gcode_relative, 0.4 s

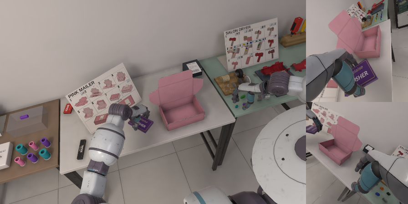R 569 -286 1063, -4 17 -98, 97 23 0, 41, tips 21 27 154, 30 89 155, 5 89 154. L 717 260 990, 5 5 -100, -61 79 1, 81, tips 21 -7 154, 29 -108 155, 6 -108 155. Base. Camera -27 309 2029, 63 -12 -77, -31 -94 -11

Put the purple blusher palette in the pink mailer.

T2 G91 G1 X-4.8 Y-94.3 Z1.2 A-0.1 B-0.3 C-18.4 S66.2
